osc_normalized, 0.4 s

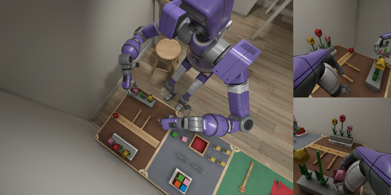R 454 -143 114, -14 47 -87, 95 32 2, 29, tips 14 22 125, 24 66 125, 6 67 126, -10 43 57. L 446 124 167, -18 -47 -87, -93 36 0, 18, tips 15 -24 125, 15 -70 126, 7 -44 75, -10 -41 66. Base. Camera 601 190 998, -19 -26 -95, -74 67 -4

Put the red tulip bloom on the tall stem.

[0.000, 0.000, 0.000, 0.000, 0.000, 0.000, 0.05, 0.000, -0.035, -0.003, 0.000, 0.063, 0.001, 0.000, 0.065, -0.005, 0.000, -0.014, 0.035, 0.000, 0.000, 0.000, 0.000, 0.000, 0.000, 0.62, 0.000, 0.000, 0.000, 0.000, 0.000, 0.000, 0.000, 0.000, 0.000, 0.000, 0.000, 0.000, 0.000, 0.000, 0.000]
